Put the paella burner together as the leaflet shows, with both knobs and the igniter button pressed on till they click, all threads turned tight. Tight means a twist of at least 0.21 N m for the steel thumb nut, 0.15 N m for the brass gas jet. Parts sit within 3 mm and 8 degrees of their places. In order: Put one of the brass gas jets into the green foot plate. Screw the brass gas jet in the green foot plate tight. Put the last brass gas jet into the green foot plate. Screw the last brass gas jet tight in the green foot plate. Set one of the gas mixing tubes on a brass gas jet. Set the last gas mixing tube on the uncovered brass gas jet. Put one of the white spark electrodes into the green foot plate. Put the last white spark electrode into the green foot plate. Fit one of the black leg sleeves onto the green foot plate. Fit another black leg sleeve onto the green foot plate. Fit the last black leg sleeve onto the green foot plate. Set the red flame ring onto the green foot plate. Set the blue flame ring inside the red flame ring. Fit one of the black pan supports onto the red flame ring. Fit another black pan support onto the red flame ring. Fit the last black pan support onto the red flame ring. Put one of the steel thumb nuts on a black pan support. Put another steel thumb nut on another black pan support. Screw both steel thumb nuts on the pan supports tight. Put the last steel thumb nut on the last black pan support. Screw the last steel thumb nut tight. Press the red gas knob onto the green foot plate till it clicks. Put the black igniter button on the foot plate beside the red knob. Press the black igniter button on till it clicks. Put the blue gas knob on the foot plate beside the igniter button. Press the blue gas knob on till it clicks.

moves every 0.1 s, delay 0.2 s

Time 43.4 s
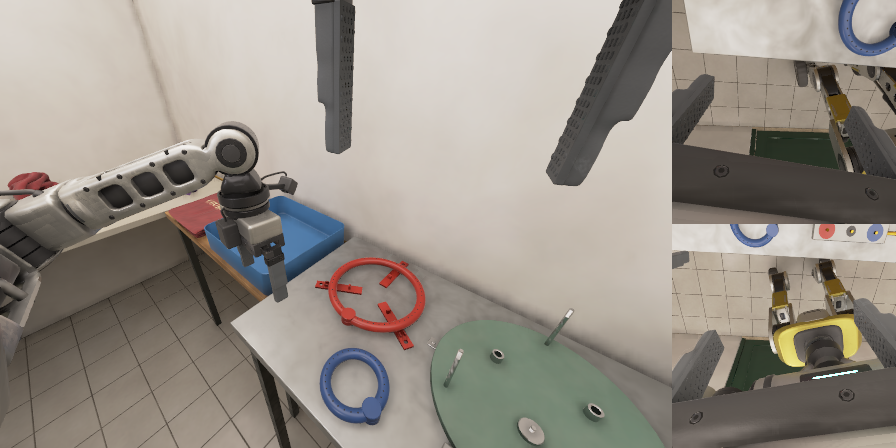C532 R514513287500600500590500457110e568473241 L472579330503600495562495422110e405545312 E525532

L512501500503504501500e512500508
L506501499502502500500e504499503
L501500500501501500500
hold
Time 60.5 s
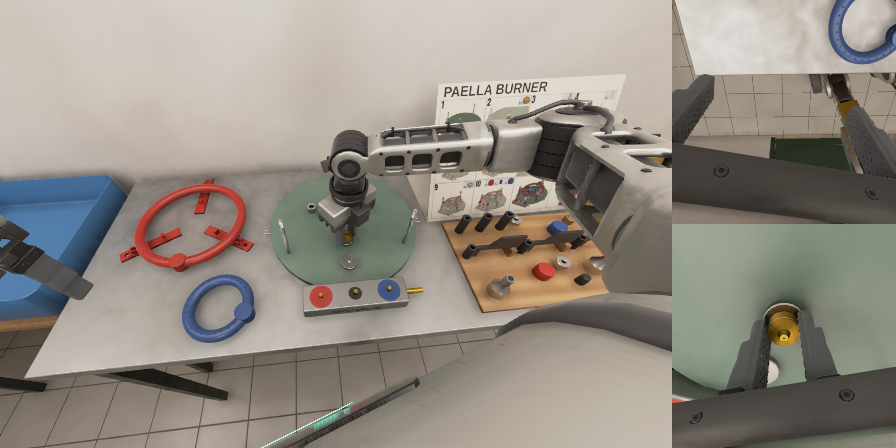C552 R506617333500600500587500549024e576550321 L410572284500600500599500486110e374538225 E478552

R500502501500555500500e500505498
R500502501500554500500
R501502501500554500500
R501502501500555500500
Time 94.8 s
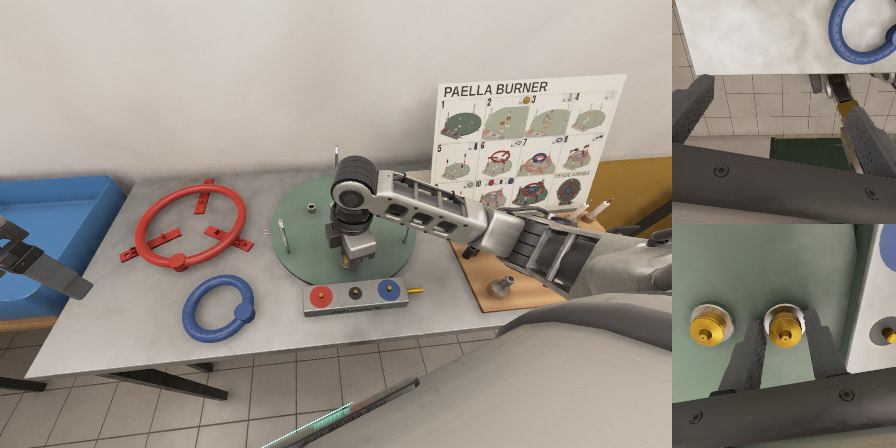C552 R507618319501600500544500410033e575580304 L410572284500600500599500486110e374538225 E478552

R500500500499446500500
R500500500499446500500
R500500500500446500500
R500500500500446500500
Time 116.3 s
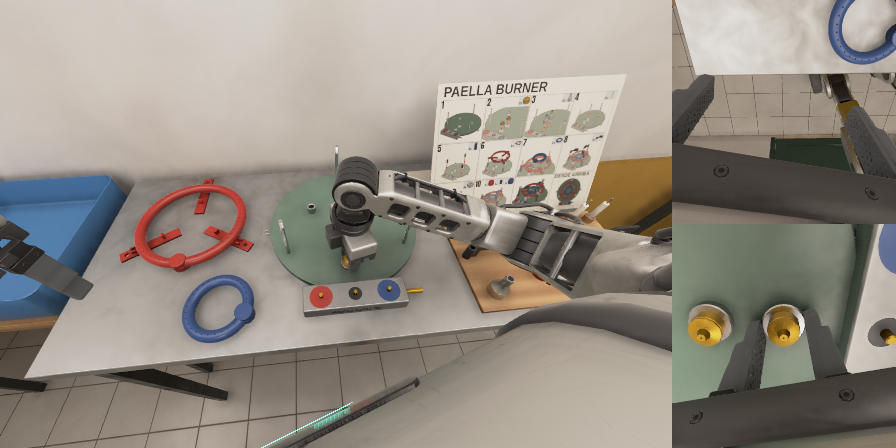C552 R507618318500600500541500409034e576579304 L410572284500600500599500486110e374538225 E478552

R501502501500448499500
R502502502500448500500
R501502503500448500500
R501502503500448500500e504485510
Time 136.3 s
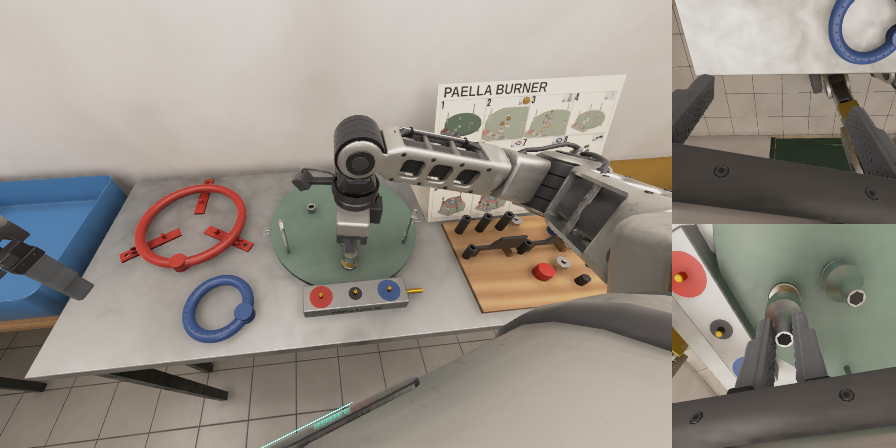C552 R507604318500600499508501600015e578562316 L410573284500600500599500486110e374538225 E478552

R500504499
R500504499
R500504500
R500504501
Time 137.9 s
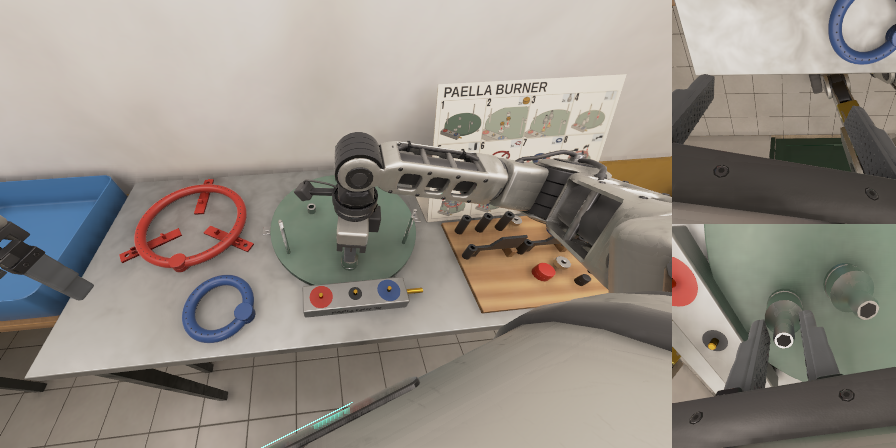C552 R507609318499600499508501600026e579564314 L410573284500600500599500486110e374538225 E478552

R501481500
R506476500
R514476500500500500503e512484502
R531479500e530478494
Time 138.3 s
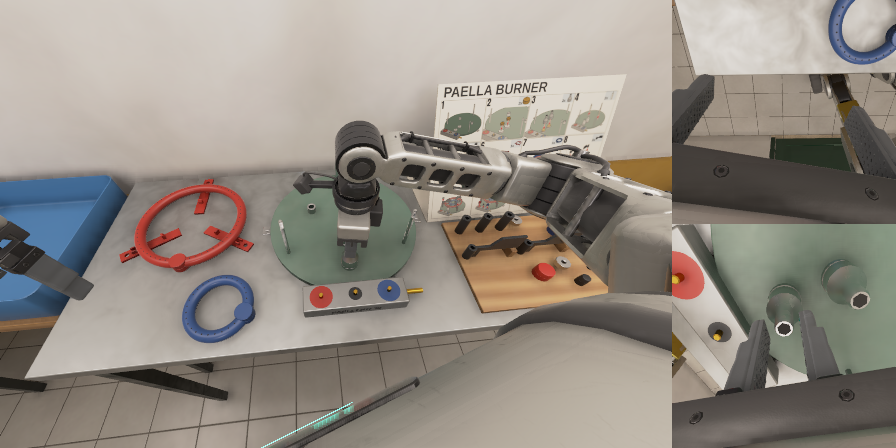C552 R508602319499600500508500600026e579561315 L410573284500600500599500486110e374538225 E478552

R546483502
R555489504
R558493505
R558495507
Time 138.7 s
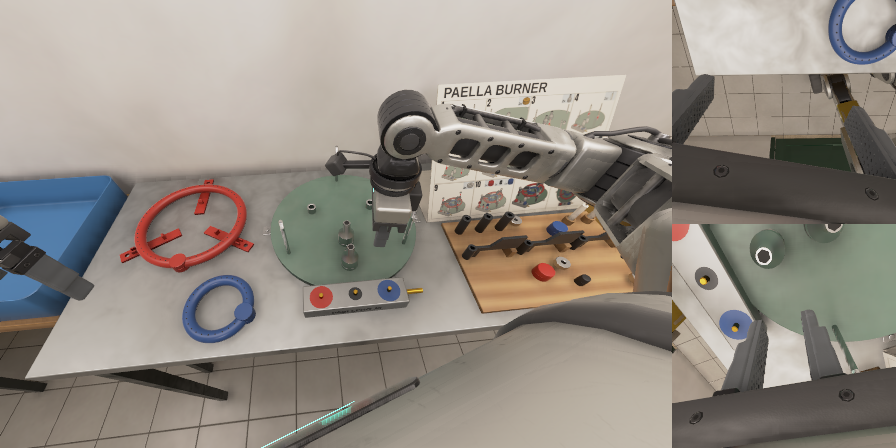C552 R526595319499600500508500600029e597551309 L410573284500600500599500486110e374538225 E478552

R558497509
R558500512
R558501513
R558502514
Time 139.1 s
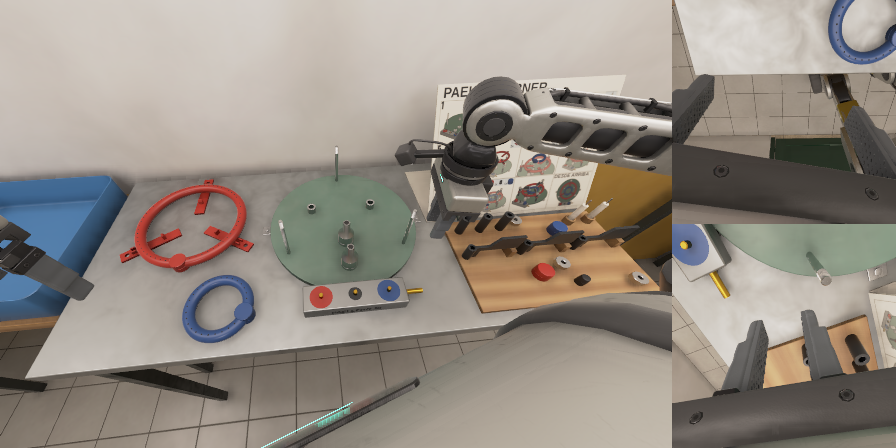C552 R555594324499600499508501600029e616533290 L410573284500600500599500486110e374538225 E478552

R558502515
R558502516e506477475
R558502517e504486481
R558502518
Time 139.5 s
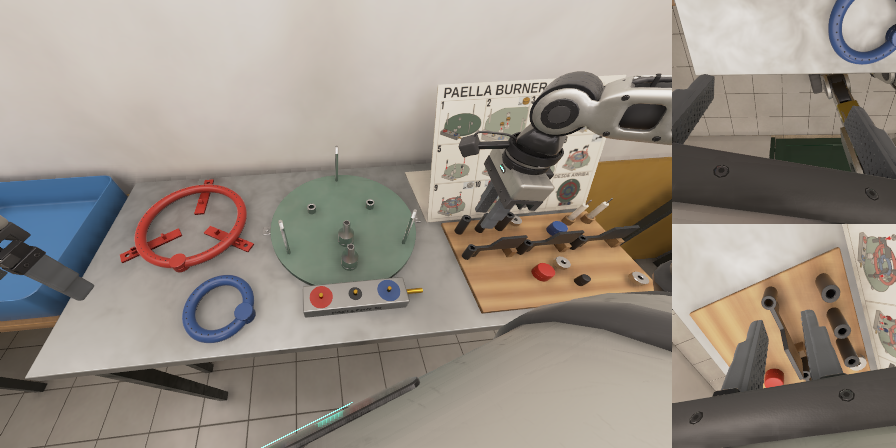C552 R577595330499600499508501600029e621519276 L410573284500600500599500486110e374538225 E478552

R558503518
R557503517
R557502517
R557502517
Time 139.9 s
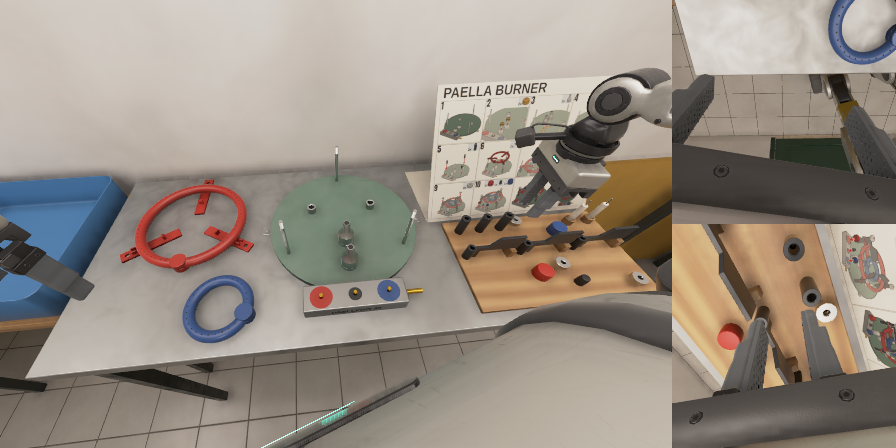C552 R606596338499600499508501600029e622517272 L410573284500600500599500486110e374538224 E478552

R557503516
R556503515
R553504514
R540506511
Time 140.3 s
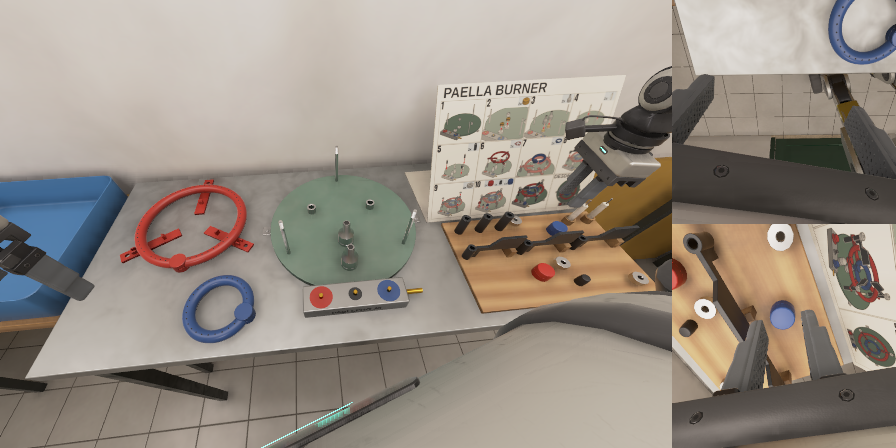C552 R631597345499600499508501600029e621521276 L410573284500600500599500486110e374538224 E478552

R525508506
R512505503
hold
hold
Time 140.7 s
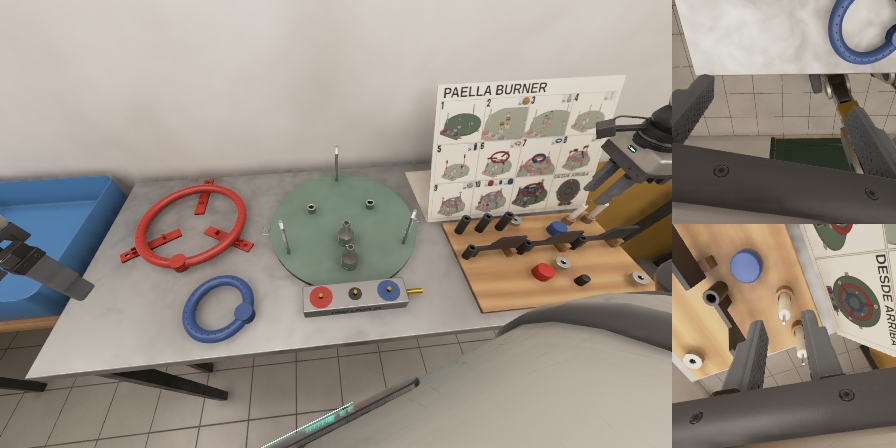C552 R641600347499600499508501600029e620526282 L410573283500600500599500486110e374538224 E478552

R500500500500500499500
hold
hold
R500510500501500500500
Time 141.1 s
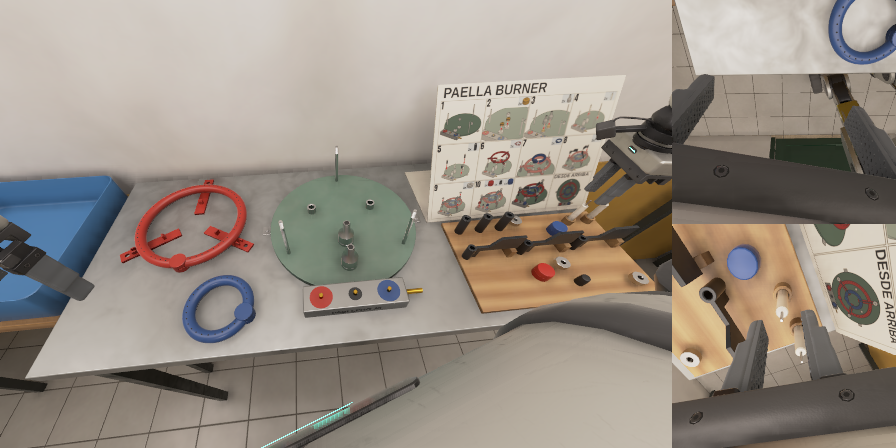C552 R641600347500600499508501600029e620526281 L410573284500600500599500486110e374538225 E478552

R500521499
R499526499
R499525500
R500518500
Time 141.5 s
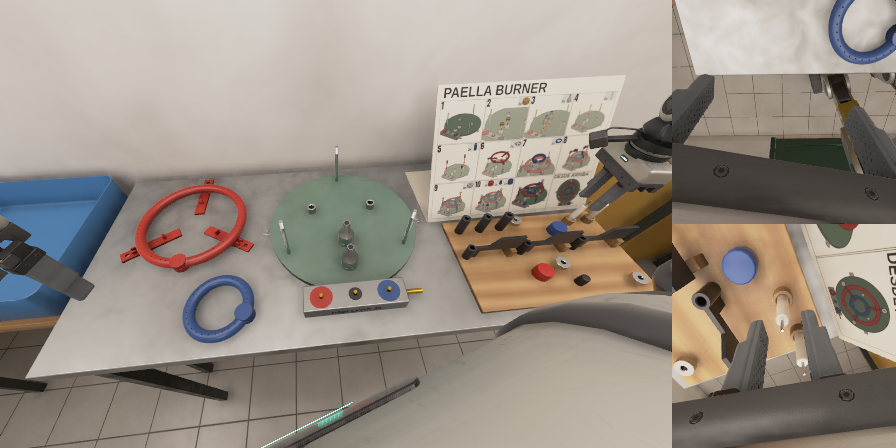C552 R641607347500600500507500600029e619527283 L410573284500600500599500486110e374538225 E478552

R500511500
hold
R500501500
R500500500500500500479
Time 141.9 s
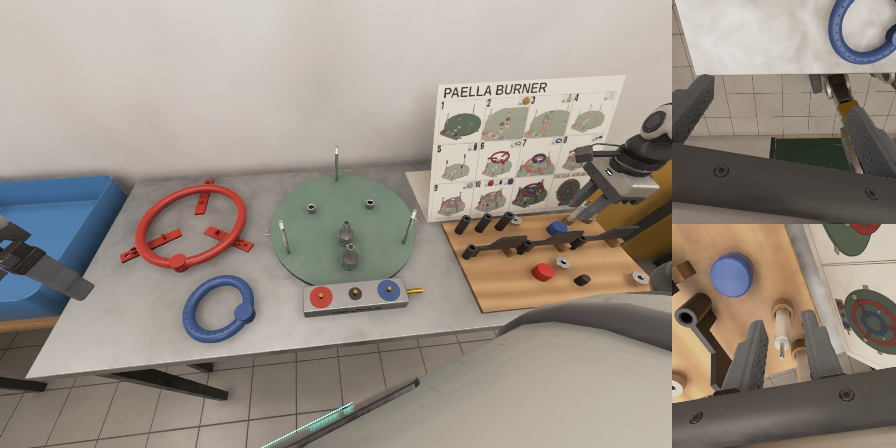C552 R641613347500600500507500600029e619530284 L410573284500600500599500486110e374538225 E478552

hold
hold
hold
hold
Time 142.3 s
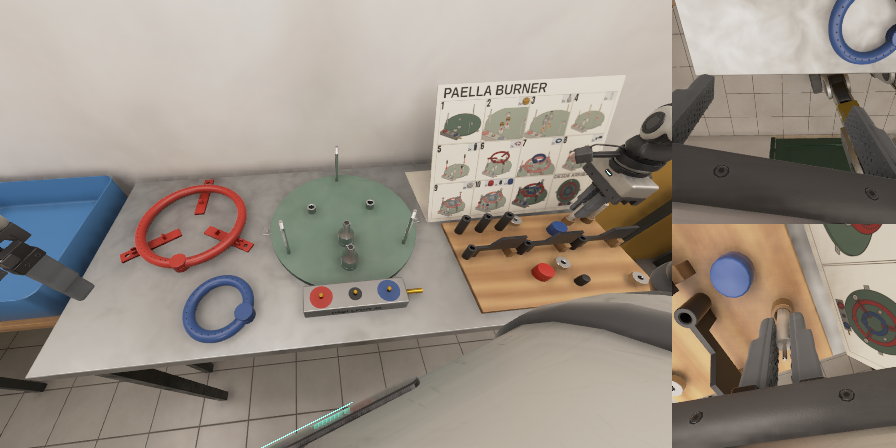C552 R641613347500600500507500600011e619530284 L410573284500600500599500486110e374538225 E478552

R500500500500500500496
R500500500500500500504
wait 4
R500492500
R500483500
R497477500
R490477500
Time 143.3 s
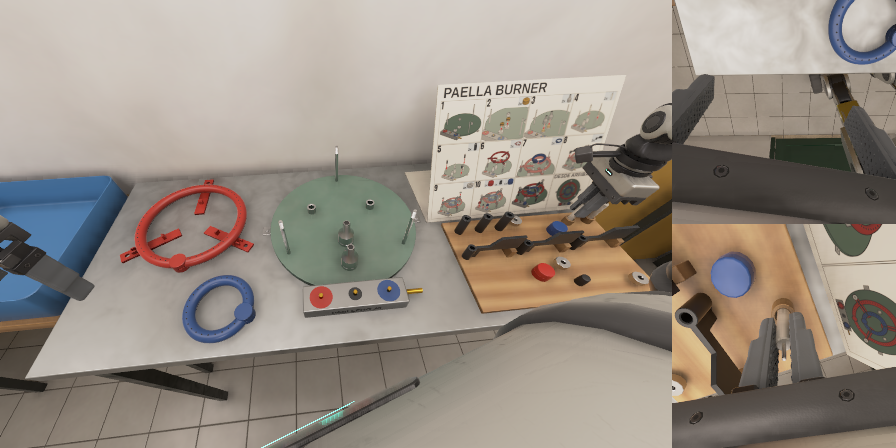C552 R641610347500600500507500600011e619528283 L410573283500600500599500486110e374538224 E478552

R475479501500501500500
R459484503
R447491503500502500500
R440497503
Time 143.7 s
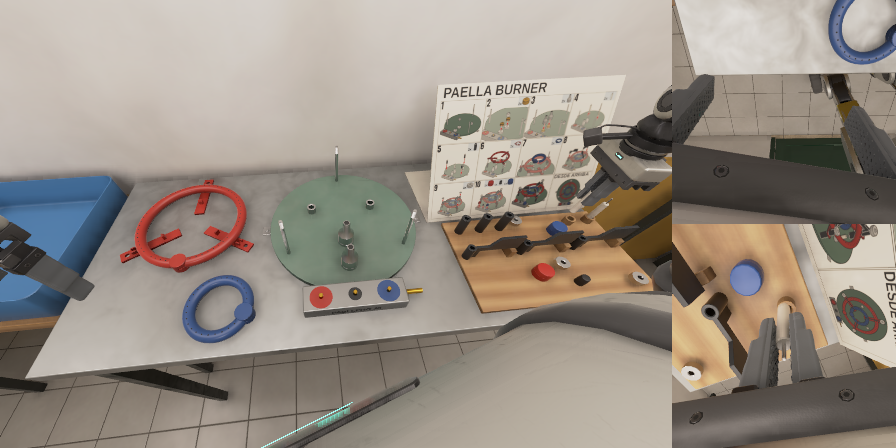C552 R630600348500600500508500600011e620523280 L410573284500600500599500486110e374538225 E478552

R437500503500502501500
R436500504500502501500
R437500504499502500500
R437500503499502500500
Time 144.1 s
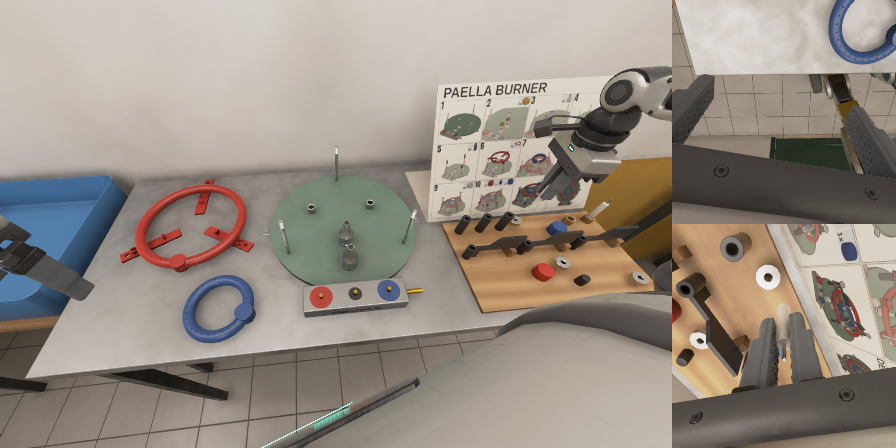C552 R607599349500600500511500599011e620525282 L410573284500600500599500486110e374538225 E478552

R437500503500503501500
R437499503
R437499503500502500500
R437500504500502500500e475526532
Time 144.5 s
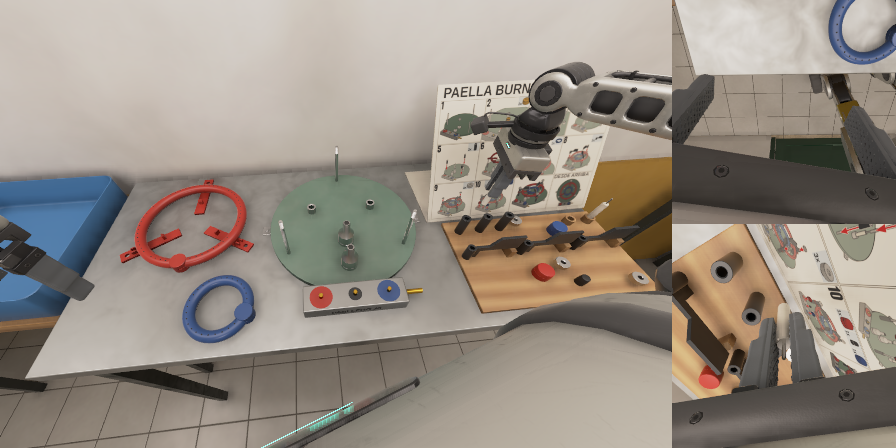C552 R579599351500600500514500599011e615535291 L410573284500600500599500486110e374538225 E478552

R437502504500502500500e470524533
R437503503500502500500e465523533
R437504503500502501500e461522531
R437503503500502501500e457520529
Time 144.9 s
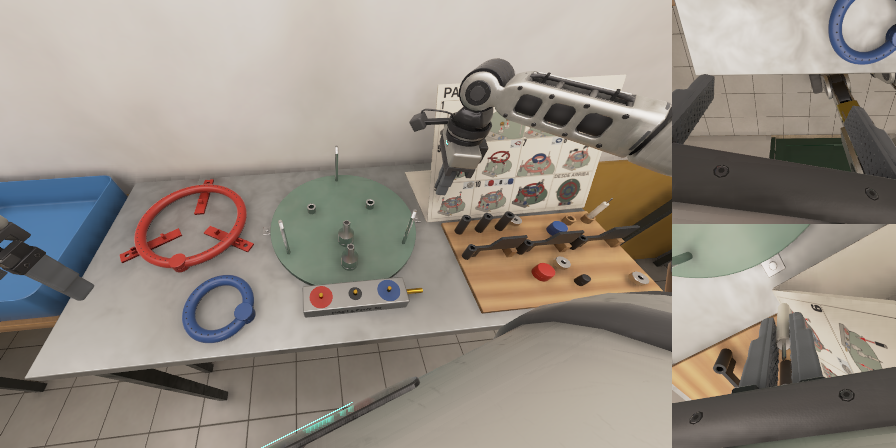C552 R551599352500600500517500599011e602546306 L410573284500600500599500486110e374538225 E478552

R438504503500502500500e453517527
R438504504500502500500e449513525
R437503503500502500500e446509522
R437503503501502501500
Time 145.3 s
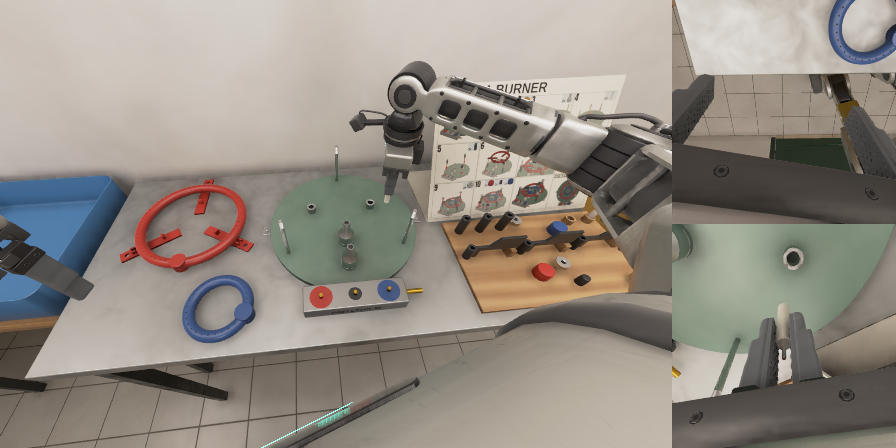C552 R519601354500600500521500598011e581554318 L410573284500600500599500486110e374538225 E478552

R438504503501502501500
R442506503500502500500
R456507502
R472508501501501501500
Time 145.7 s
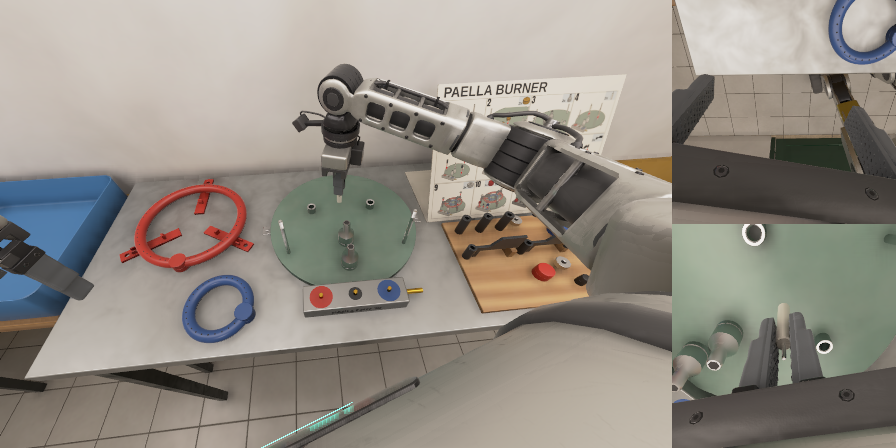C552 R492603355500600500524500597011e556556324 L410573284500600500599500486110e374538225 E478552

R487506501
hold
hold
hold
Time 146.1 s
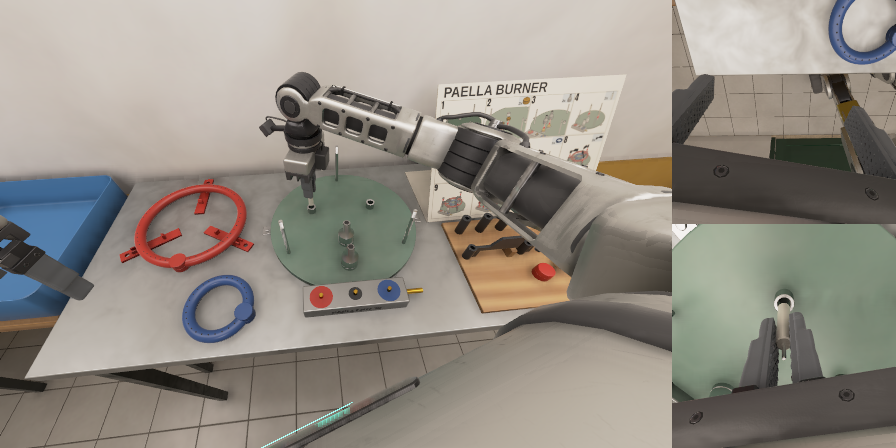C552 R485605356500600501525500597011e549557324 L410573284500600500599500486110e374538225 E478552

R501501500
R501502500499500499500
R500503500
R500503500
R501504500
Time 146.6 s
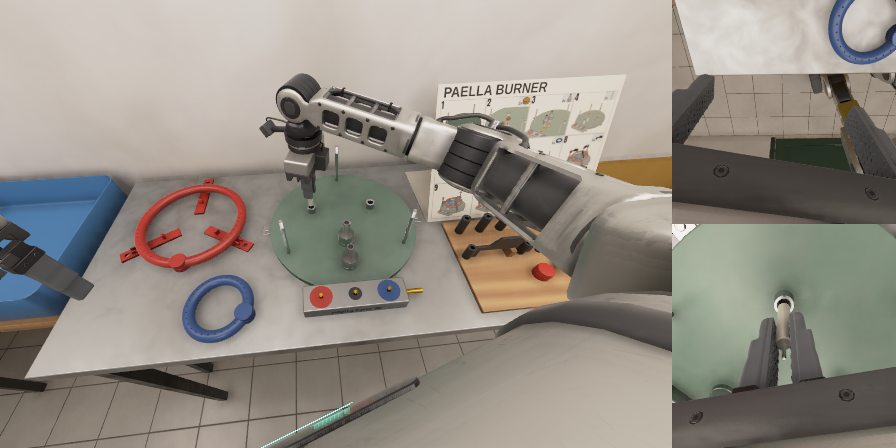C552 R485606356500600500525500597011e549557324 L410573284500600500599500486110e374538225 E478552

R501504501
R500505500
R500505500
R500505500
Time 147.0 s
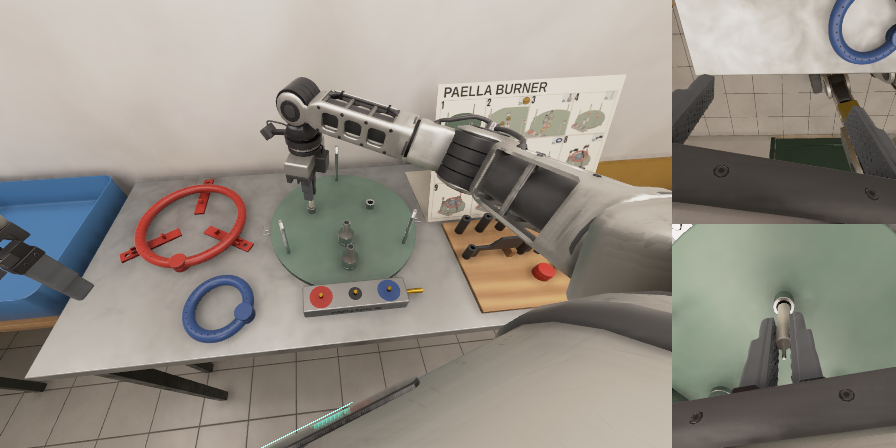C552 R485608356500600500525500597011e549557323 L410573284500600500599500486110e374538225 E478552

R500505500
R500505500
R500505500
R500505500
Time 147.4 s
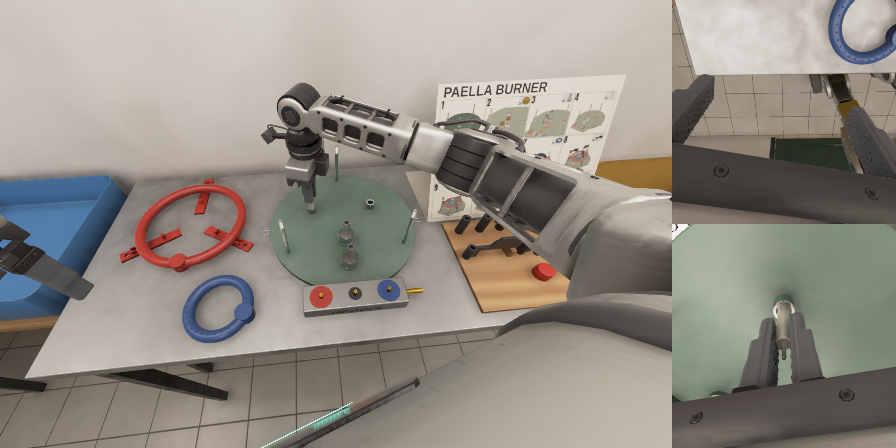C552 R485610356500600500525500597011e549558323 L410573284500600500599500486110e374538225 E478552

R500505500
R500504500
hold
hold
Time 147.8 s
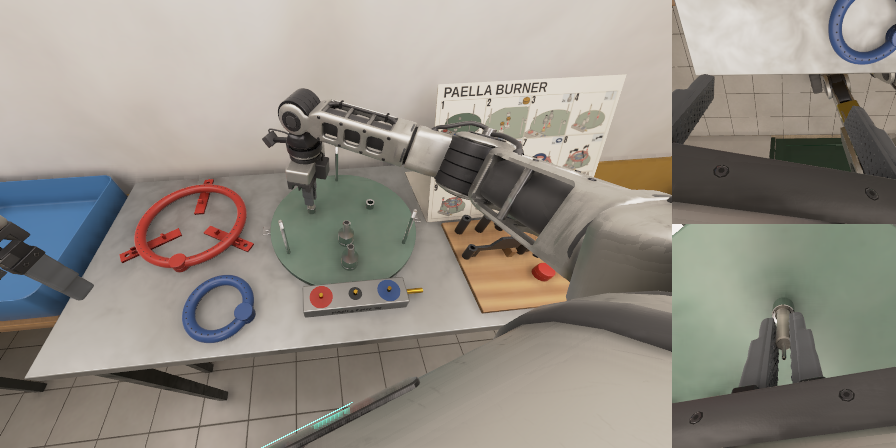C552 R485612356500600500525500597011e549559323 L410573284500600500599500486110e374538225 E478552

R500500500
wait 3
R500500500500500500512
hold
hold
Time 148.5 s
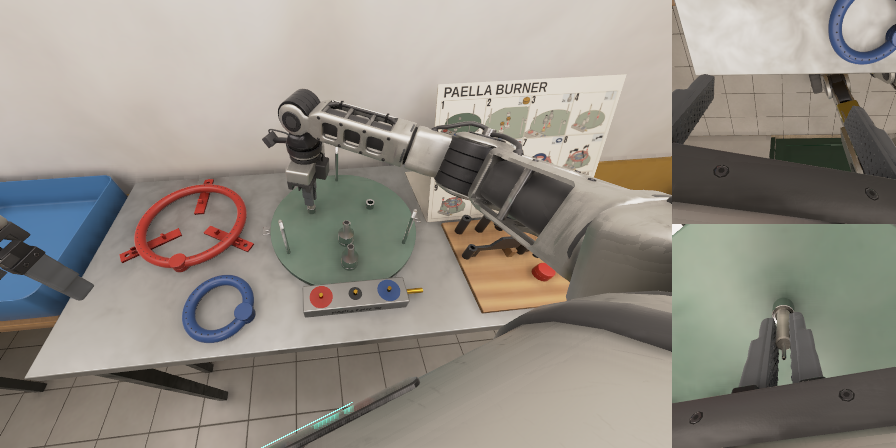C552 R485612356501600500525500597023e549559323 L410573284500600500599500486110e374538225 E478552

hold
R500492500
R500483500
R500473500
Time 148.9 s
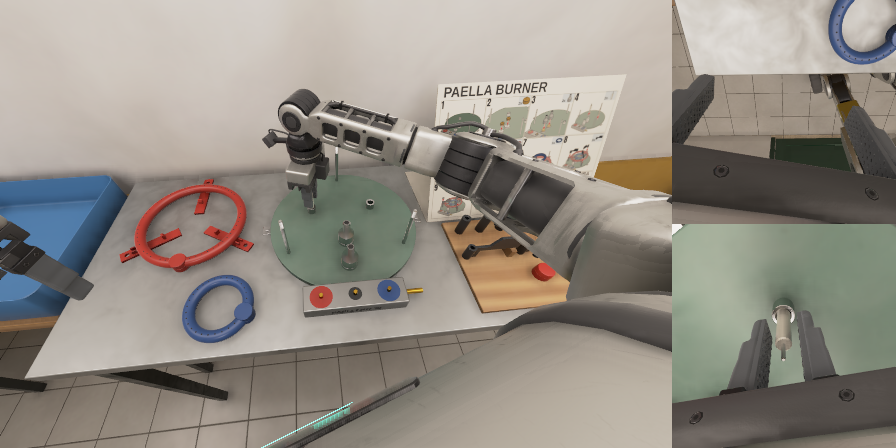C552 R485611356501600500525500597023e549559323 L410573284500600500599500486110e374538225 E478552

R502467500500500500506
R510470500
R522478499
R539487499
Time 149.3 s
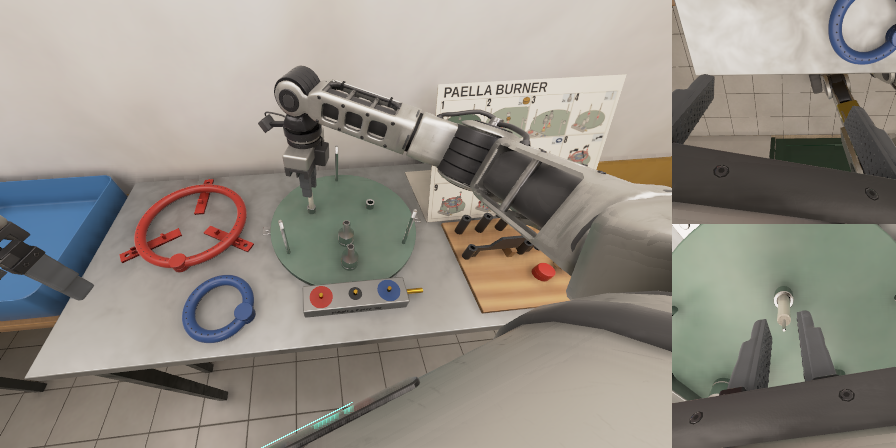C552 R486599356500600500525500597023e551554325 L410573284500600500599500486110e374538225 E478552

R552494498
R558499498
R560501497
R560501497
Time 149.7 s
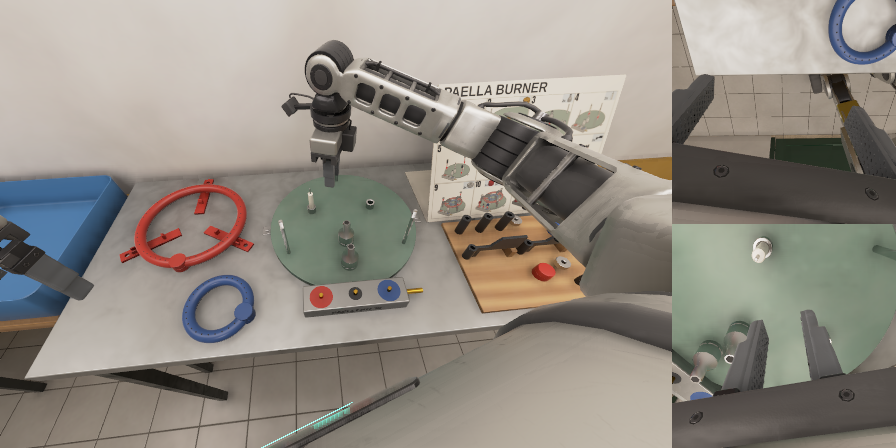C552 R508594355500600500525500597029e570554322 L410573284500600500599500486110e374538225 E478552

R560501498e550489479
R560501498e548484476
R560501498e544485473
R559501497e540483471
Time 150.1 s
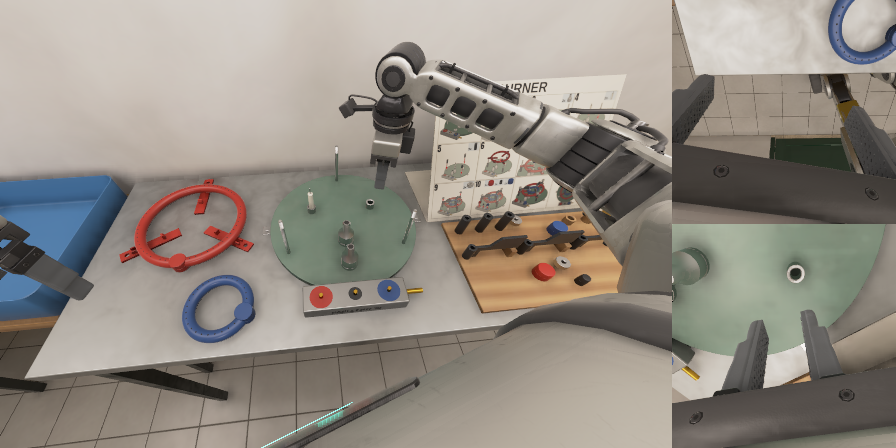C552 R531594354500600500525500597029e593549313 L410573283500600500599500486110e374538225 E478552

R559502497
R560501498
R560501498
R560501498
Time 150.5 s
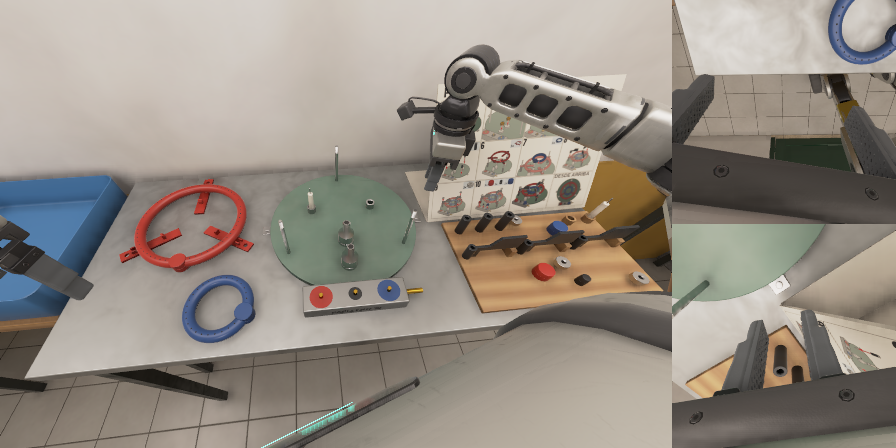C552 R561595353500600500525500597029e609541299 L410573284500600500599500486110e374538225 E478552

R560501498
R559501498
R559501497
R560501497
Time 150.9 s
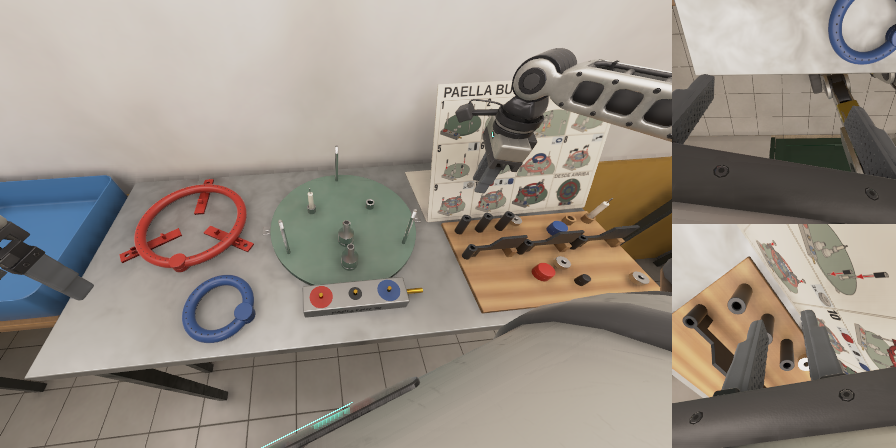C552 R587596352500600500525500597029e617530287 L410573284500600500599500486110e374538225 E478552

R560501498
R560501498
R560501498
R560501498
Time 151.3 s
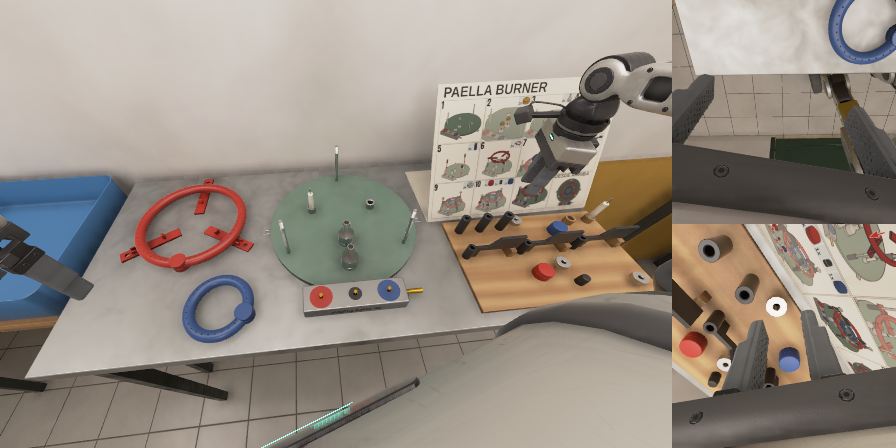C552 R611596351500600500525500597029e620524281 L410573284500600500599500486110e374538225 E478552

R559501498
R558502497
R555503498
R542505499
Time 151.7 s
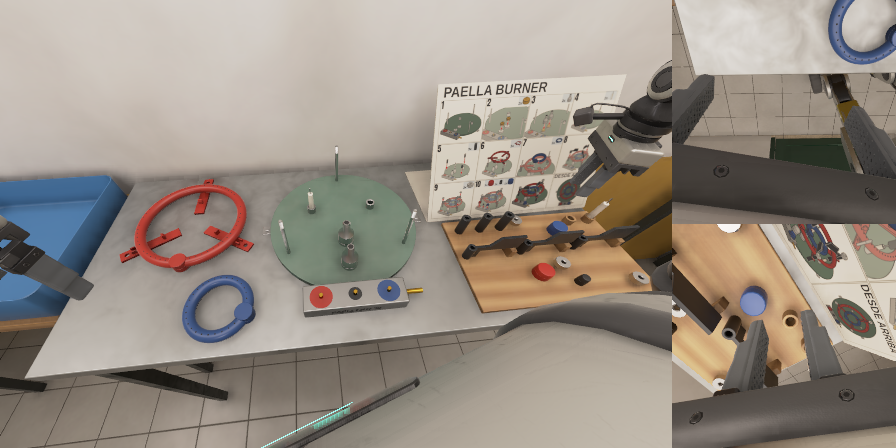C552 R640596349500600500525500597029e619526282 L410573284500600500599500486110e374538225 E478552

R526507499
R512505499
R504502500
hold
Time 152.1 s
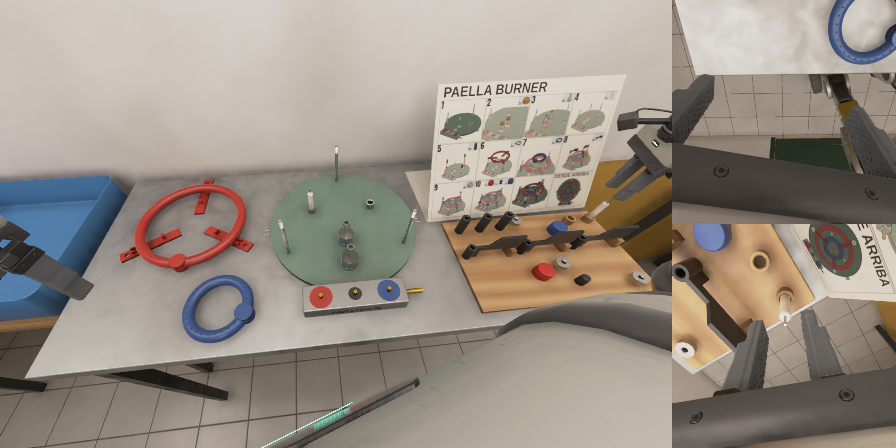C552 R653599348500600499525501597029e617532287 L410573283500600500599500486110e374538224 E478552

hold
R499511500
R499522499
R499527500
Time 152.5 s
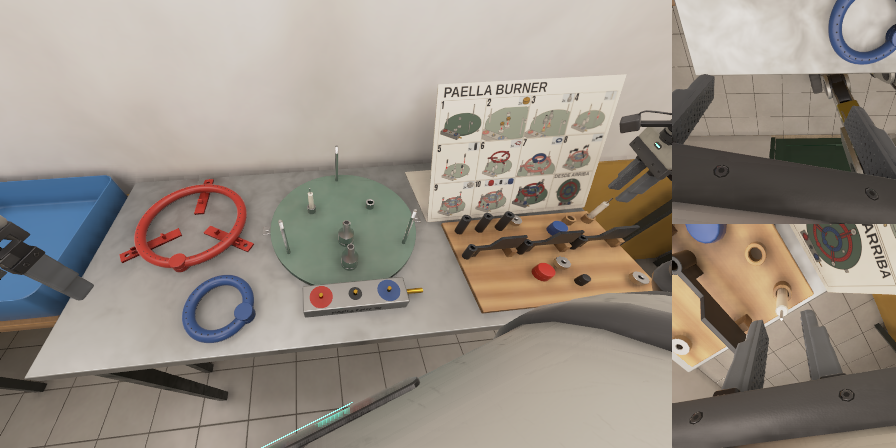C552 R653599349500600500525500597029e617532288 L410573284500600500599500486110e374538225 E478552

R499525500
R500518500
R500511500
R500505500
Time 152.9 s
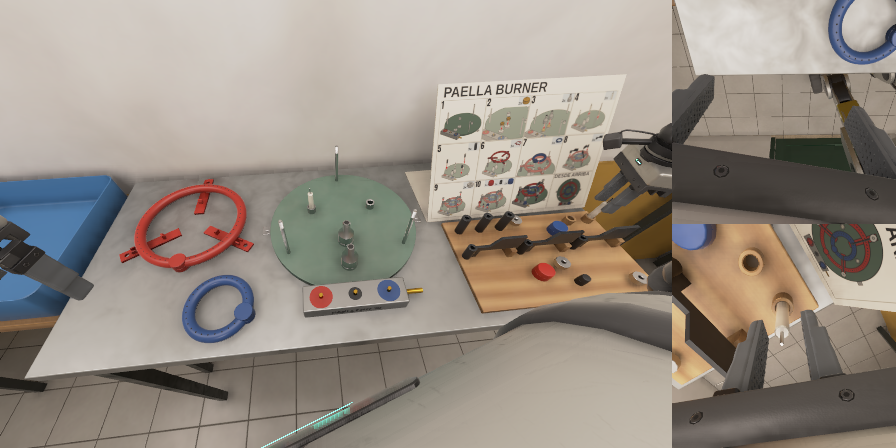C552 R653610348500600499525500597029e615537290 L410573284500600500599500486110e374538225 E478552

hold
hold
R500500500500500501479
hold
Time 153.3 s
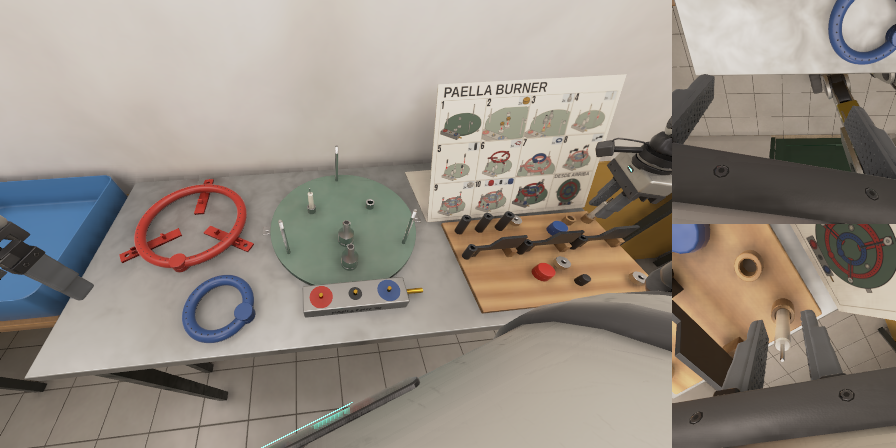C552 R653612348500600500525500597029e615537290 L410573284500600500599500486110e374538225 E478552

R500500500500500500500
hold
hold
R500500500500500500496
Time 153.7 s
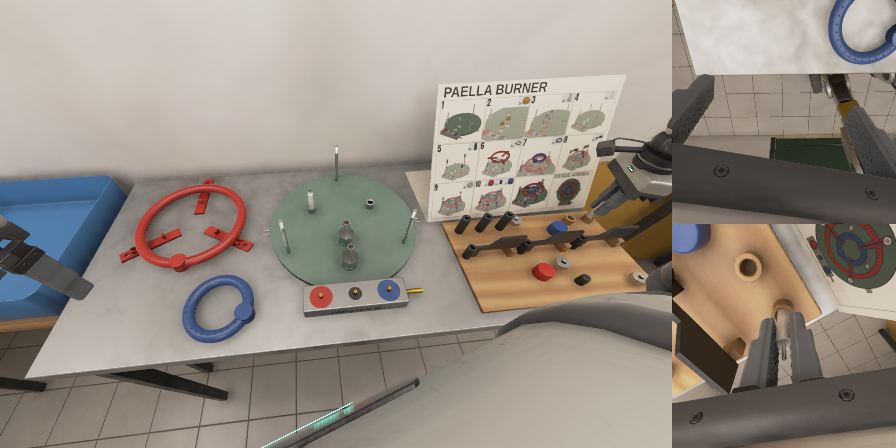C552 R653612348500600500525500597011e615538291 L410573284500600500599500486110e374538225 E478552

R500500500500500500504
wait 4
R500492500
R499484500
R498479500
R493479501
R478481502500502500500
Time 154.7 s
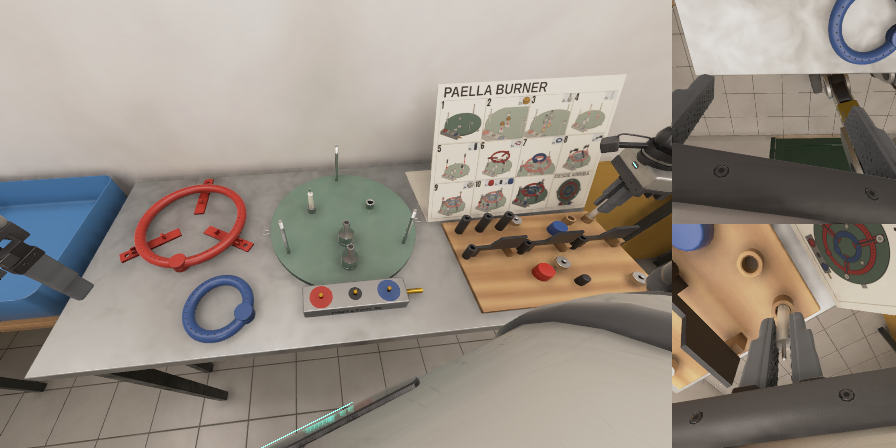C552 R653607348500600500525500597011e616534289 L410573284500600500599500486110e374538225 E478552

R462485502500503500500
R450491501500504500500
R443497501500504501500
R440499501500504501500
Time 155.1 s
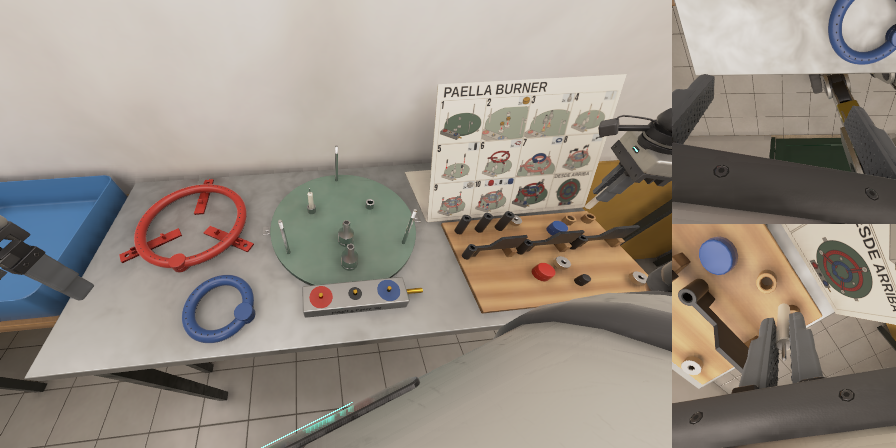C552 R638600349501600500529500596011e619525282 L410573284500600500599500486110e374538225 E478552

R439499501500505501500
R440500501500505501500
R440500500500504501500
R440500500499504501500
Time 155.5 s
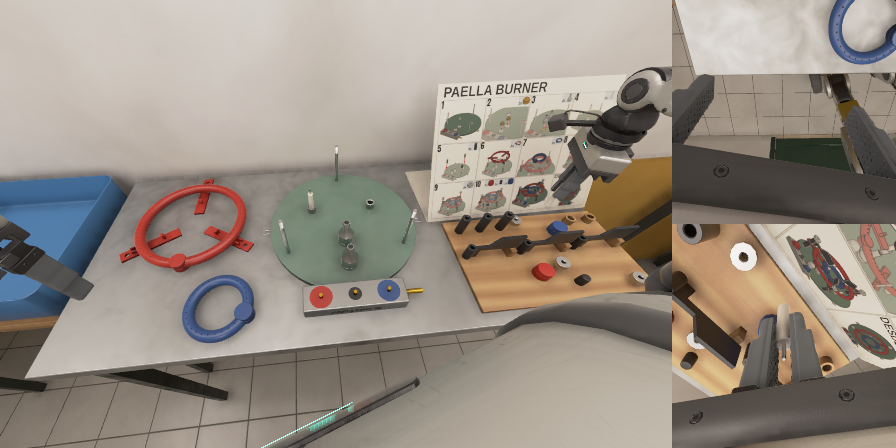C552 R615600350500600500534500594011e620523281 L410573284500600500599500486110e374538225 E478552

R440499500499505500500
R440499501500505500500
R441500502500505500500
R441500503500505501500e484525526
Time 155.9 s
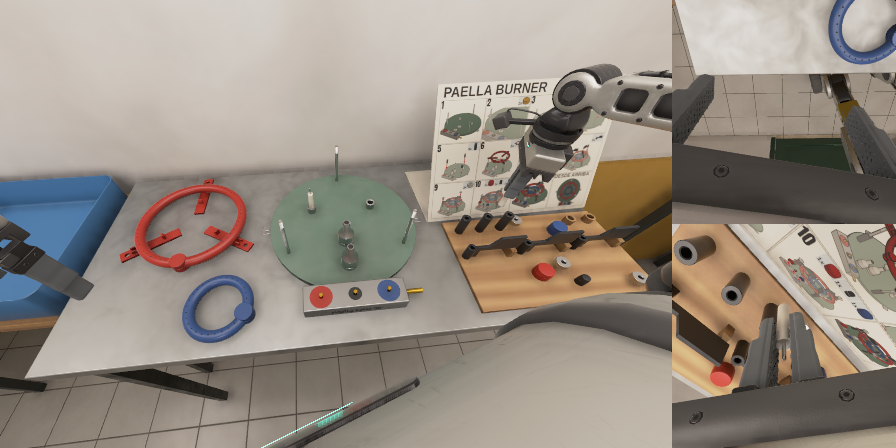C552 R588599350500600499540500591011e617531287 L410573284500600500599500486110e374538225 E478552

R441500504500505501500e479524529
R441500505500504500500e474525531
R441502506500504500500
R441503509500505500500
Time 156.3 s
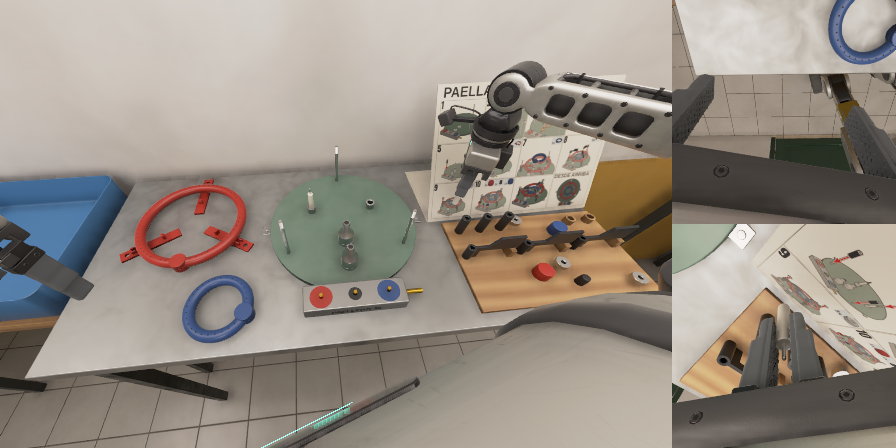C552 R562599351500600500547500588011e608542299 L410573284500600500599500486110e374538225 E478552

R442505510500505500500
R445507512500504500500
R449508513500504501500
R461509511
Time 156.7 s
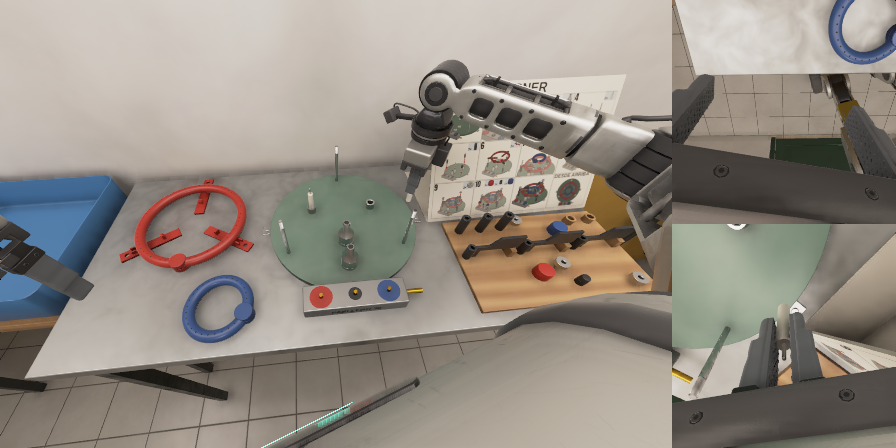C552 R533601356500600499554501584011e590553313 L410573284500600500599500486110e374538225 E478552

R476509507501502500500
R489506503
hold
hold
